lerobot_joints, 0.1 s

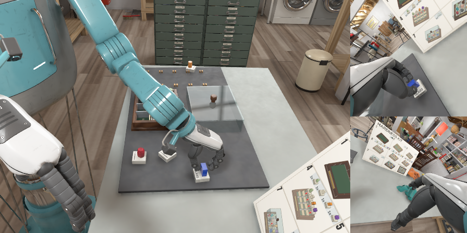R joints 49 33 -36 118 33 -103 45, 484 -190 294, 0 0 -100, 100 0 0, 96, tips 15 -12 123, 21 106 124, 4 106 125. L joints 35 2 -34 67 -16 -82 72, 554 160 55, 1 0 -100, -76 -65 -1, 21, tips 15 -29 124, 21 -65 125, 5 -65 125. Torso joints 456. Base. Camera 721 -289 584, -40 68 -62, 85 52 2
{"right_j1.pos": 48.9, "right_j2.pos": 33.1, "right_j3.pos": -36.1, "right_j4.pos": 118.2, "right_j5.pos": 33.3, "right_j6.pos": -103.4, "right_j7.pos": 45.4, "right_grip.pos": 100, "right_thumb_x.pos": 15.0, "right_thumb_y.pos": -12.0, "right_thumb_z.pos": 123.1, "right_index_x.pos": 21.2, "right_index_y.pos": 105.6, "right_index_z.pos": 124.3, "right_middle_x.pos": 4.0, "right_middle_y.pos": 106.3, "right_middle_z.pos": 125.3, "left_j1.pos": 35.0, "left_j2.pos": 2.1, "left_j3.pos": -34.0, "left_j4.pos": 67.3, "left_j5.pos": -16.1, "left_j6.pos": -82.0, "left_j7.pos": 72.1, "left_grip.pos": 22, "left_thumb_x.pos": 15.2, "left_thumb_y.pos": -29.0, "left_thumb_z.pos": 124.0, "left_index_x.pos": 21.1, "left_index_y.pos": -64.9, "left_index_z.pos": 124.9, "left_middle_x.pos": 4.5, "left_middle_y.pos": -65.4, "left_middle_z.pos": 125.0, "t1.pos": 455.7, "forward.pos": 0.0, "left.pos": 0.0, "turn_left.pos": 0.0}

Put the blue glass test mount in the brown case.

{"right_j1.pos": 48.9, "right_j2.pos": 33.1, "right_j3.pos": -36.1, "right_j4.pos": 118.2, "right_j5.pos": 33.3, "right_j6.pos": -103.3, "right_j7.pos": 45.4, "right_grip.pos": 100, "right_thumb_x.pos": 15.0, "right_thumb_y.pos": -12.0, "right_thumb_z.pos": 123.1, "right_index_x.pos": 21.2, "right_index_y.pos": 105.6, "right_index_z.pos": 124.3, "right_middle_x.pos": 4.0, "right_middle_y.pos": 106.3, "right_middle_z.pos": 125.3, "left_j1.pos": 35.0, "left_j2.pos": 1.9, "left_j3.pos": -34.1, "left_j4.pos": 66.1, "left_j5.pos": -16.3, "left_j6.pos": -80.9, "left_j7.pos": 72.6, "left_grip.pos": 17, "left_thumb_x.pos": 15.2, "left_thumb_y.pos": -31.9, "left_thumb_z.pos": 123.5, "left_index_x.pos": 21.1, "left_index_y.pos": -62.5, "left_index_z.pos": 124.9, "left_middle_x.pos": 4.5, "left_middle_y.pos": -63.6, "left_middle_z.pos": 125.0, "t1.pos": 455.7, "forward.pos": 0.0, "left.pos": 0.0, "turn_left.pos": 0.0}
